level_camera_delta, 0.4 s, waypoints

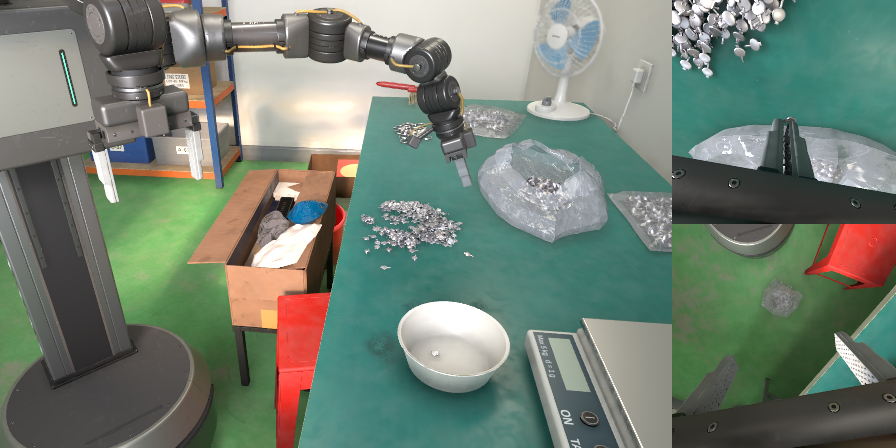R -251 296 653, 0 100 0, 79 0 62, 110. L 299 491 1080, 38 92 -8, 20 1 98, 4. Camera 553, 0 49 87, 100 0 0

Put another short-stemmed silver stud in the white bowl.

R499500500500500500500 L474465414497514492502
